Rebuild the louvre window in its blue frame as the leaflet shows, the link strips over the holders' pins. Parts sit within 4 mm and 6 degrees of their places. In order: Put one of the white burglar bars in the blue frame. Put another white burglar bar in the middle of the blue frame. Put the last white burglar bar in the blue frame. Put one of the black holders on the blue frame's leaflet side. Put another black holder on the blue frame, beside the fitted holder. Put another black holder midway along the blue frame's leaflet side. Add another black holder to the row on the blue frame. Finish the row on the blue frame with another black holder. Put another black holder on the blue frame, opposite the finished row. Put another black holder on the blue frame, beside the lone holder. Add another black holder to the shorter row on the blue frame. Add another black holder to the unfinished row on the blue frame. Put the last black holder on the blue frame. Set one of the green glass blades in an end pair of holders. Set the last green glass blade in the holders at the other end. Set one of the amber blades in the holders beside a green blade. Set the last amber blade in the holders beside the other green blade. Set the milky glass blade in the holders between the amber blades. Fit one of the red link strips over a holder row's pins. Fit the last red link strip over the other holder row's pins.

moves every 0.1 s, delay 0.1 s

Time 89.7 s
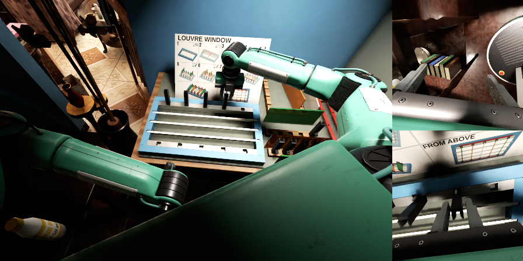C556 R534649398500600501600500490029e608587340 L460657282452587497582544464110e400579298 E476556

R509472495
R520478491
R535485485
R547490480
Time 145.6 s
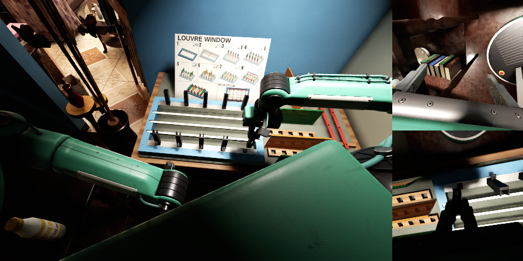C556 R551641340500600499401501510017e638570315 L460657282452588497582544464110e400579298 E476555

hold
hold
hold
R499507499
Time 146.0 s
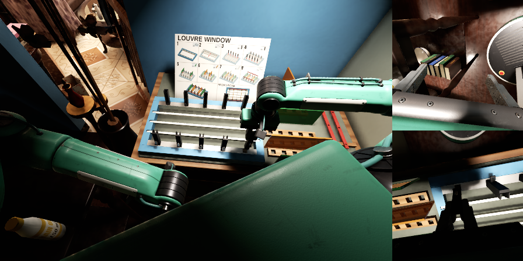C556 R550642340500600499401500510017e638571316 L460657282452587497582544464110e400579299 E476556

R499515499
R500515498
R500510499
R499507499
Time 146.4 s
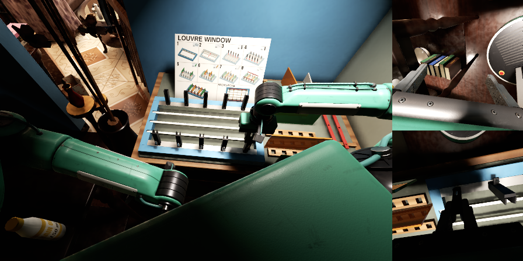C556 R550648340500600499401500510017e637573316 L460657282452587497582544464110e399579299 E476555

R499506498
hold
hold
hold
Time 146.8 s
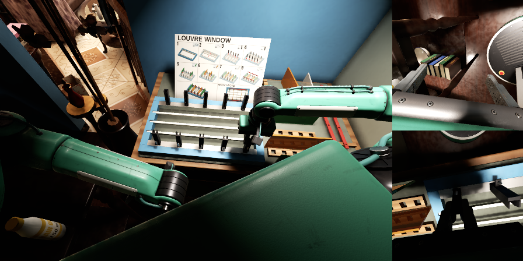C556 R550650340500600499401500510017e637574316 L460657282452587497582544464110e400579299 E476556

R500503499
R500507499
R499507499
R499506499
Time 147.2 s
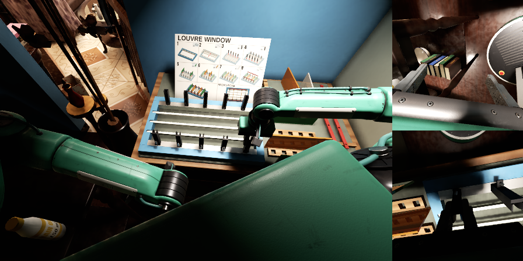C556 R550653340500600499400500510017e637575316 L460657282452587497582544464110e399579299 E476556

hold
R500500499500500500512
hold
hold
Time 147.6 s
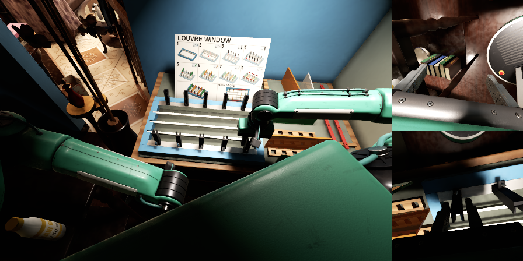C556 R550654340500600499401500510029e636575316 L460657282452587497582544464110e400579299 E476556

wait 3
R499490499
R499481499500500500495
R500473498
R501470499500501500500
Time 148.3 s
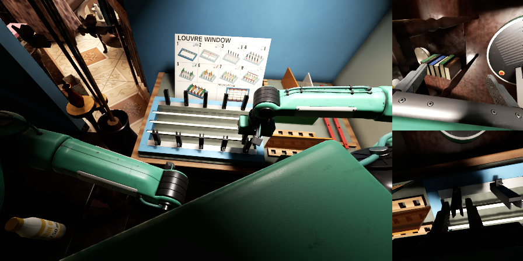C556 R550647340500600499401500510024e637572316 L460657282452587497582544464110e400579299 E476556

R507473504500506500500
R516480510500512500500
R528487519500521500500
R538493526500530499500
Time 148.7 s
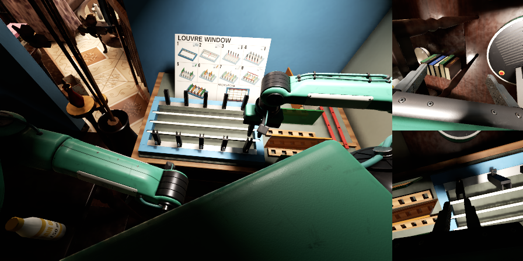C556 R555638344500600499403500523024e642564311 L460657282452587497582544464110e400579299 E476556

R545497531500535499500
R548499533501537500500
R549500534501538500500
R549501534501538499500
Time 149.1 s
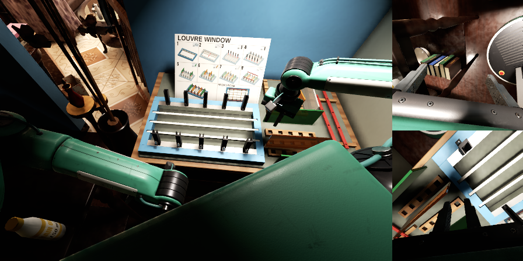C556 R576637358500600499429500570024e646553304 L459657282452587497582544464110e399579299 E476555

R549501534500538499500
R548501533500537499500
R542502529501533499500
R535503524501528500500
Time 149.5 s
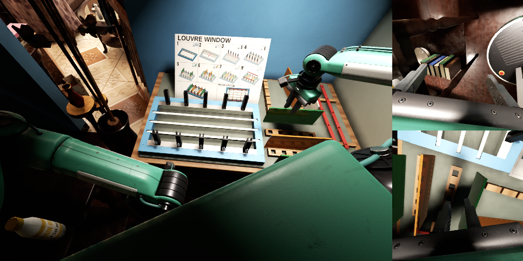C556 R597638373500600499478501598024e647551302 L459657282452587497582544464110e399579299 E476556

R527505518501521500500
R519506512501515499500
R509508505501508499500
R502509501
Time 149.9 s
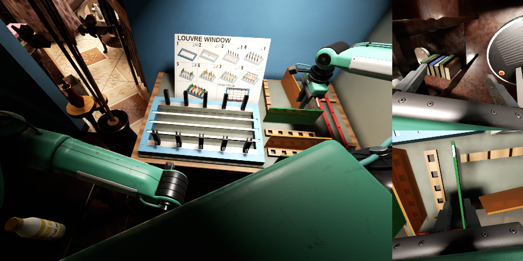C556 R608641381500600500507500600024e646552303 L459657282452587497582544464110e399579299 E476556

R500505499
R500501498
hold
hold
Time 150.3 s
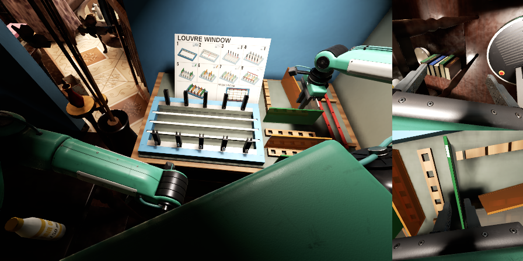C556 R609644381500600501508499600024e646553303 L459657282452587497582544464110e399579299 E476556

R499505499
R499513499
R499520498
R500523498
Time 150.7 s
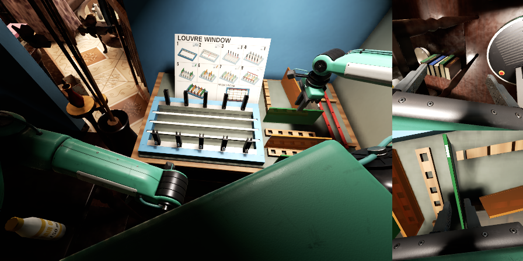C556 R608649381500600500508500600024e646555305 L459657282452587497582544464110e399579299 E476556

R500523499
R499521498
R499515499
R500510499
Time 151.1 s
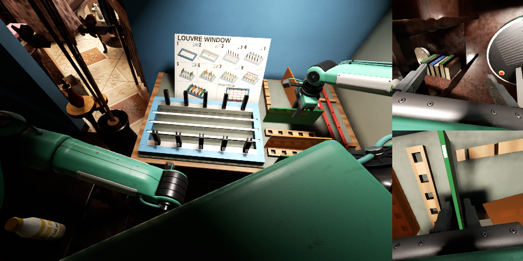C556 R609659381500600500508500600024e644560307 L459657282452587497582544464110e399579298 E476556

R500505498
hold
hold
R499498499500500500476
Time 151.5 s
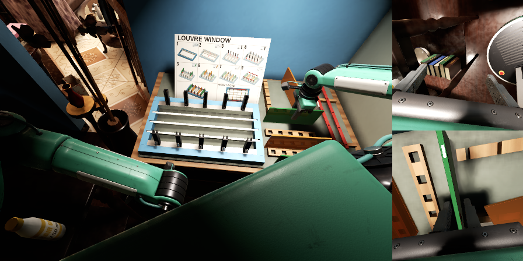C556 R609661381500600501508499600024e644560307 L459657282452587497582544464110e399579299 E476556

hold
hold
hold
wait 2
R500490499
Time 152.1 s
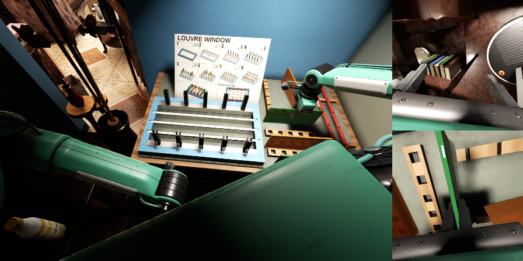C556 R609660381500600500508500600006e644560307 L459657282452587497582544464110e399579299 E476556

R500480499
R499466499
R497455498
R494446498500498500500
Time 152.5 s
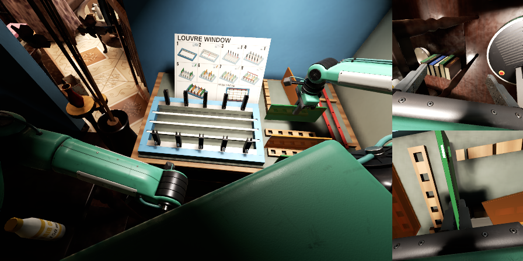C556 R608650381500600500508500600006e646554304 L459657282452587497582544464110e399579298 E476556

R490442498500497500500
R481445498500494500500
R471451498500491500500
R460463498499488500500
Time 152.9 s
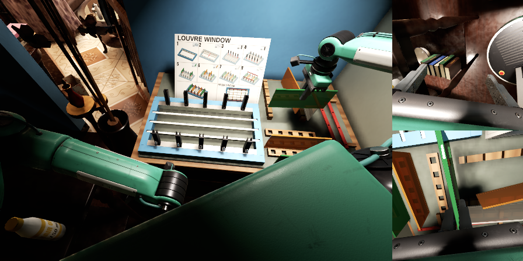C556 R600625381501600500499500600006e647550302 L459657282452587497582544464110e399579299 E476556

R451475498499485501500
R445487498499483501500
R442494497499483500500e480530533
R441497497500482500500e476529534
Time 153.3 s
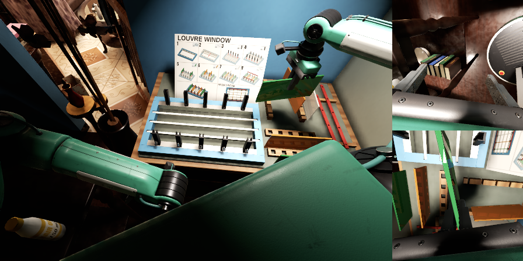C556 R581619380500600499478501597006e641562313 L459657282452587497582544464110e399579299 E476555

R440495497500482501500
R441497496499482501500
R441497496499482501500
R441497496499482501500
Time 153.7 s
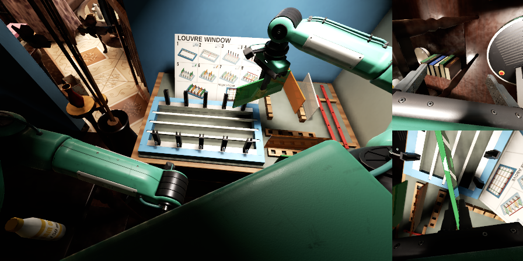C556 R555618379500600498452502588006e627574328 L459657282452587497582544464110e399579298 E476556

R440497497500482501500
R441496497500482501500
R441496496499482501500
R441496496499482501500e453501529
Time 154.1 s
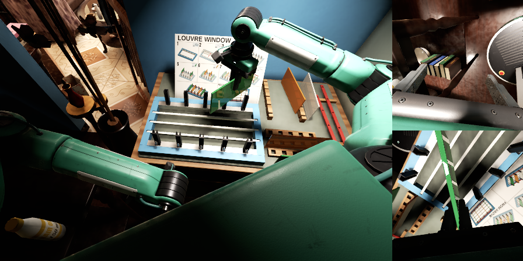C556 R529617379500600496429503571006e607583341 L460657282452587497582544464110e400579298 E476556

R441496497500482501500e454494527
R441496497500482502500e452494524
R441497496499482502500e451491522
R442496496500483501500e448492519
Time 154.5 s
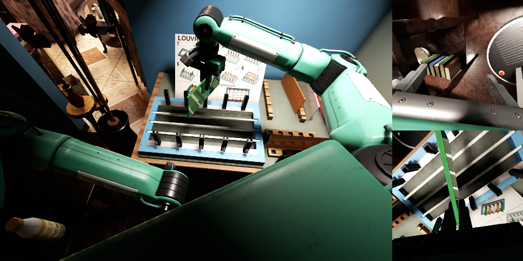C556 R503617378500600495412502548006e586580352 L460657282452587497582544464110e400579298 E476555

R441496497500483501500e445496515
R443498497500483502500
R447501496500484502500
R456505497500487502500
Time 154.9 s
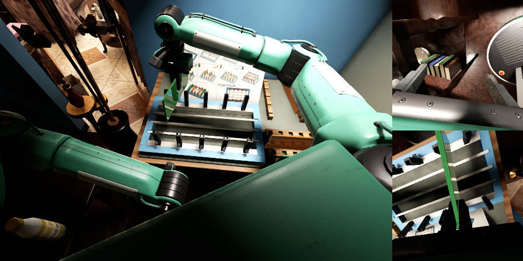C556 R475617377500600494402501521006e564579357 L460657282452587497582544464110e401579298 E476556

R467509497500490501500
R481511498500494501500
R492511499500497501500
R499506499
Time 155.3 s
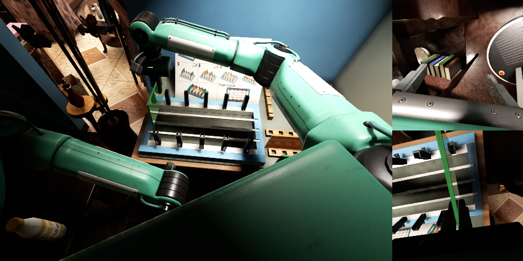C556 R465622377499600494400500510006e555581357 L460657282452588497582544464110e401579298 E476556

hold
hold
hold
R500508498
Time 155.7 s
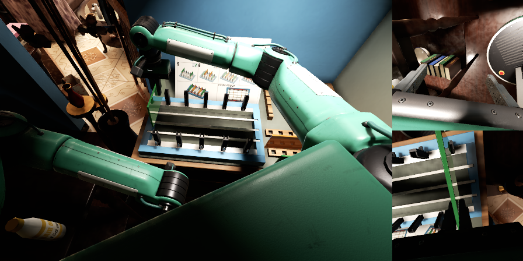C556 R465623377499600494400500510006e555581357 L460657282452587497582544464110e400579298 E476556

R500517498
R500515500
R501508502
R501506501
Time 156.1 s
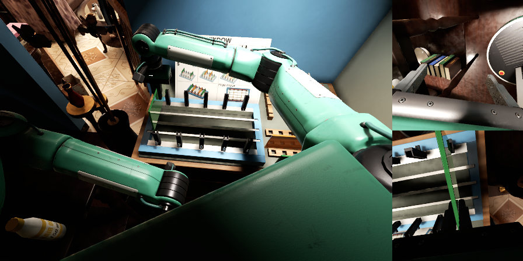C556 R465630377499600494400500510006e555584356 L460657282452588497582544464110e400579298 E476555

R500506500
R499507499501500500500
R500509497503500500500
R500513495504500499500
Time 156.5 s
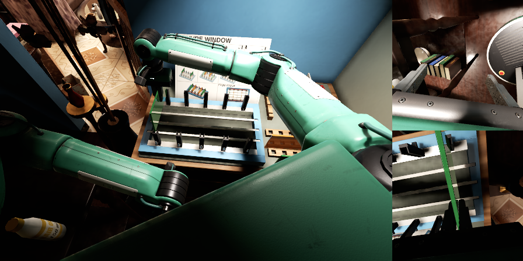C556 R465634377499600496400500510006e555586355 L460657282452588497582544464110e401579298 E476556

R500518495504500499500
R499522496503500500500
R500522497502501500500
R500521498
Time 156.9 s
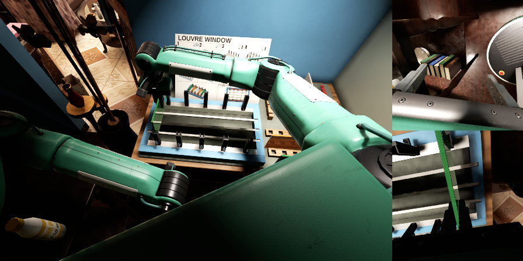C556 R465642377500600500401500510006e556590354 L460657282452588497582544464110e400579298 E476556

R500518498
R500512499
R500506498
hold
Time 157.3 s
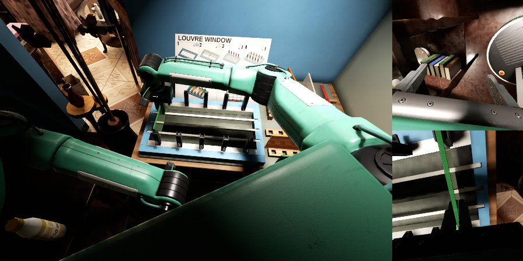C556 R465650376500600500401500511006e555593353 L460657282452588497582544464110e400579298 E476556

R500499499
R500498499
hold
R499498499500500500517
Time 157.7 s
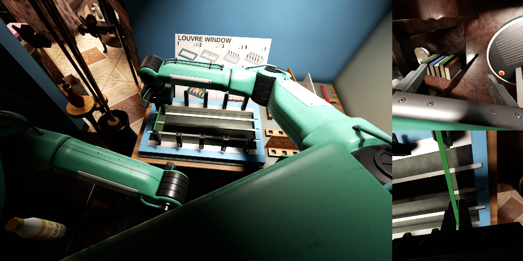C556 R465651376500600500401500511006e555593353 L460657282452587497582544464110e400579298 E476556

hold
hold
hold
hold
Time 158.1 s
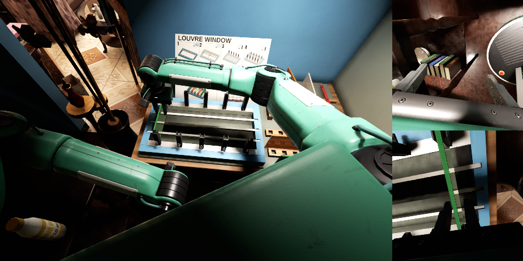C556 R465650377500600500401500511023e555593353 L460657282452587497582544464110e400579299 E476556

hold
hold
hold
R501500498
hold
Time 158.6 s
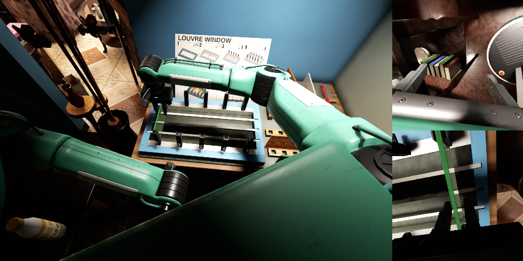C556 R465651376500600500401500511023e555593353 L460657282452588497582544464110e400579299 E476556

hold
hold
R500490499e499493503
R500481499
R500473499
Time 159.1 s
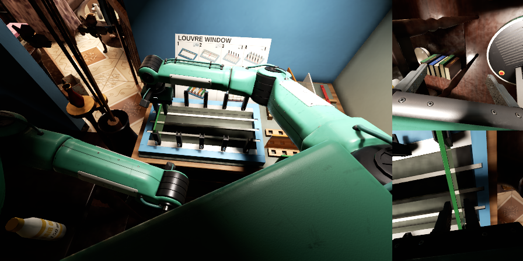C556 R465648376500600500401500511023e556591354 L460657282452587497582544464110e400579298 E476556

R502469498
R508472496500502500500
R516479492500505500500
R530485488500509500500
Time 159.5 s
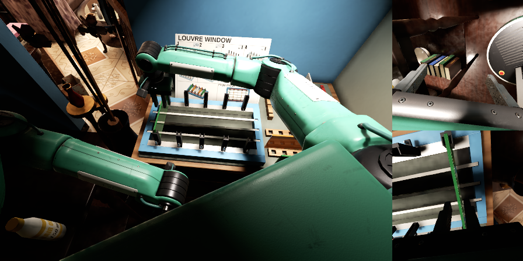C556 R469636375500600500401500514023e560587355 L460657282452588497582544464110e401579299 E476556

R544490483500514500500
R552495480500516500500
R555499478500517499500
R556500478499518499500
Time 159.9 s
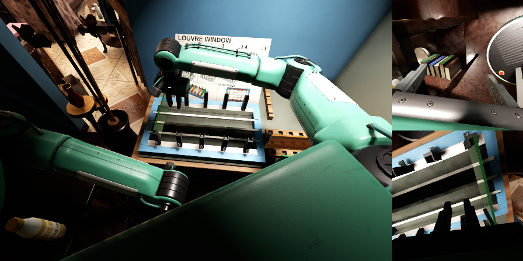C556 R487633368499600501406499533023e581588352 L460657282452587497582544464110e400579298 E476556

R555501478499518500500
R555501478499518500500
R556501478499518499500e554489476
R556501478500518499500e553484473
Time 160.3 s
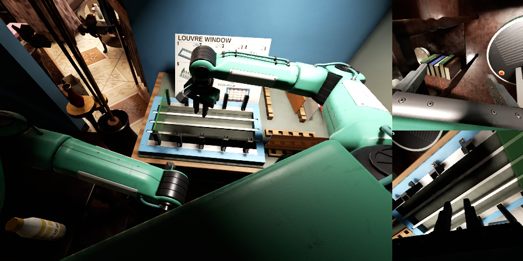C556 R511633359499600501418499558023e606585342 L460657282452587497582544464110e400579298 E476556

R555501478500518499500
R555501477499518500500
R555501478499518500500
R555500478499517499500
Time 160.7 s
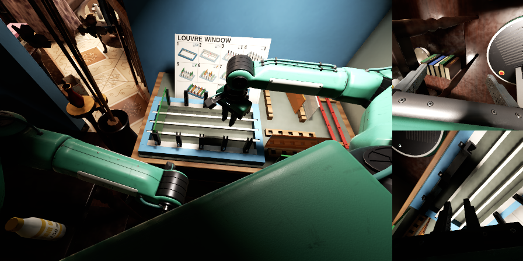C556 R539634349500600501440499580023e629575326 L460657282452587497582544464110e400579299 E476556

R555500478499517499500
R555501478500518500500
R555501478500518500500
R555500478500518500500
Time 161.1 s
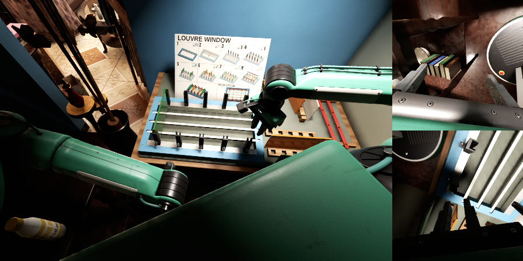C556 R560635341500600500461500592023e646555304 L459657282452587497582544464110e399579299 E476555

R554500478500517500500
R554500478499517499500e511451452
R554501479499518499500e506458453
R552503480500517500500
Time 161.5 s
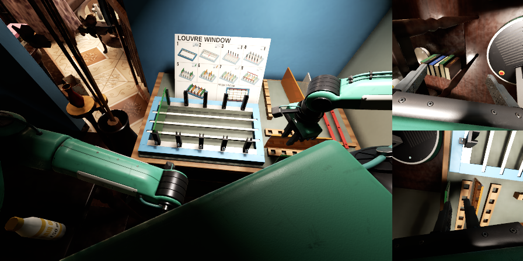C556 R585636332500600500486500599023e651533283 L459657282452587497582544464110e399579299 E476555

R547505481500515500500
R537509485500512500500
R526513490500508499500
R514514494500504499500
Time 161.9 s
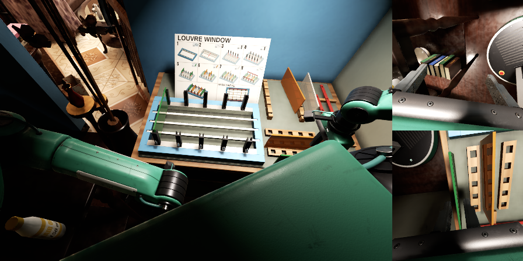C556 R604639325500600500507500600023e650523273 L459657282452587497582544464110e399579299 E476556

R504513497
R500507498
R499501498500500500500
hold
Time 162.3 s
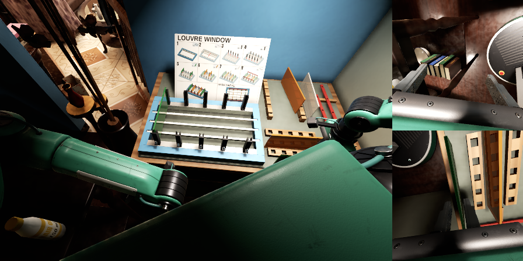C556 R606644324500600500510500600023e650524274 L459657282452587497582544464110e399579299 E476555

hold
hold
hold
R499499500
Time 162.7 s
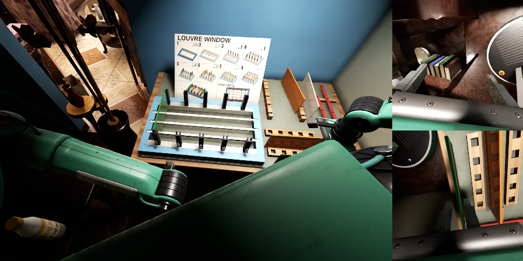C556 R606644324500600500510500600023e650524274 L459657282452587497582544464110e399579299 E476556

R499499500
hold
hold
R500506499
R500513499
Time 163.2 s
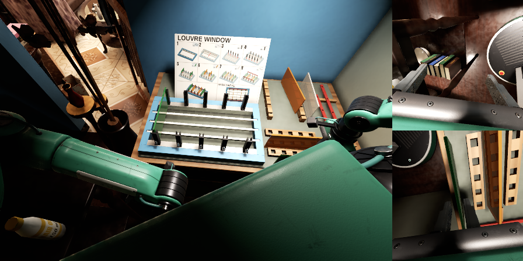C556 R606644324500600500510500600023e650524275 L459657282452587497582544464110e399579299 E476555

R500519499
R500523499500501500500
R500523499
R500520498
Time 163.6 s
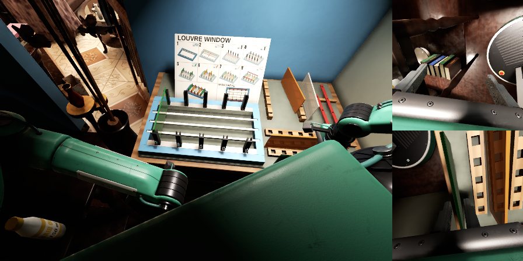C556 R606653324500600500510500599023e650530282 L459657282452587497582544464110e399579299 E476556

R499515498
R499510498
R499505499
hold
